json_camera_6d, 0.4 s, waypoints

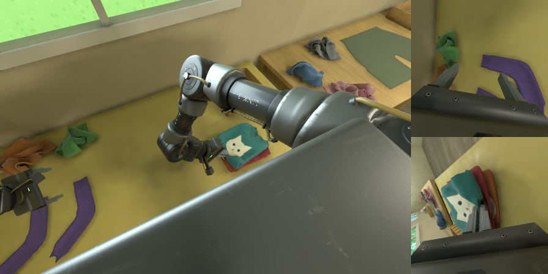R 84 72 771, 67 16 72, -63 63 45, 5. L -524 160 599, -5 1 100, 39 92 1, 90. Base. Head -26 60. Camera 1567, 0 -50 -87
{"right": {"position": [0.084, 0.072, 0.771], "rotation": [0.385, 0.760, -0.523, -0.632, 0.630, 0.451], "gripper": 0.005}, "left": {"position": [-0.524, 0.160, 0.599], "rotation": [0.919, -0.392, 0.044, 0.392, 0.920, 0.012], "gripper": 0.090}, "base": [0.000, 0.000, 0.000], "head": [-0.450, 1.050]}

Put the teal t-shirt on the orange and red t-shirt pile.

{"right": {"position": [0.082, 0.071, 0.769], "rotation": [0.379, 0.761, -0.527, -0.636, 0.627, 0.449], "gripper": 0.020}, "left": {"position": [-0.524, 0.159, 0.599], "rotation": [0.919, -0.392, 0.044, 0.392, 0.920, 0.012], "gripper": 0.089}, "base": [0.000, 0.000, 0.000], "head": [-0.449, 1.050]}
